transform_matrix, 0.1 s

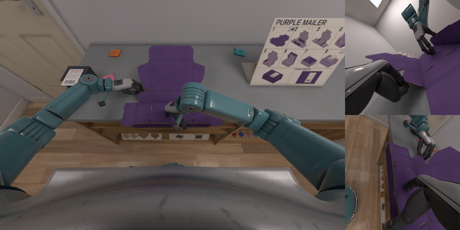R 373 -17 793, -19 -20 -96, 69 67 -28, 96, tips 15 -8 123, 21 106 124, 4 105 126. L 539 168 788, 13 -58 -81, -17 79 -59, 0, tips 13 -41 120, 20 -47 124, 4 -46 123. Base. Head 0 63. Camera 154 0 1281, 45 0 -89, 0 -100 0
right matrix: -0.704 0.685 -0.186 0.373 0.710 0.674 -0.204 -0.017 -0.015 -0.276 -0.961 0.793; gripper: 0.096; thumb: 0.015 -0.008 0.123; index: 0.021 0.106 0.124; middle: 0.004 0.105 0.126
left matrix: -0.976 -0.169 0.135 0.539 -0.216 0.789 -0.575 0.168 -0.009 -0.591 -0.807 0.788; gripper: 0.000; thumb: 0.013 -0.041 0.120; index: 0.020 -0.047 0.124; middle: 0.004 -0.046 0.123
base: 0.000 0.000 0.000
head: 0.000 1.101

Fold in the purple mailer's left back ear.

right matrix: -0.710 0.667 -0.225 0.369 0.704 0.672 -0.232 -0.019 -0.003 -0.323 -0.946 0.783; thumb: 0.016 -0.007 0.123; index: 0.021 0.105 0.124; middle: 0.007 0.115 0.125
left matrix: -0.992 -0.105 0.077 0.517 -0.130 0.806 -0.577 0.175 -0.002 -0.582 -0.813 0.792; thumb: 0.015 -0.037 0.121; index: 0.022 -0.047 0.124; middle: 0.004 -0.048 0.124
